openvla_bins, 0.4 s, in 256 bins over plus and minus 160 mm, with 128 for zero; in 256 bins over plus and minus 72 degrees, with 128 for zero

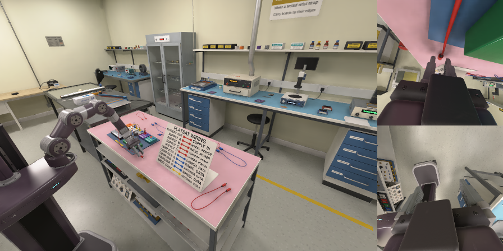R -631 428 422, 3 88 47, -34 45 -82, 94. L -365 216 1196, 59 80 -5, 59 -39 71, 24. Base. Camera 773, -3 -88 -47

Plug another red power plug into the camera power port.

128 128 128 128 128 128 255 129 136 132 128 128 128 66 128 128 128
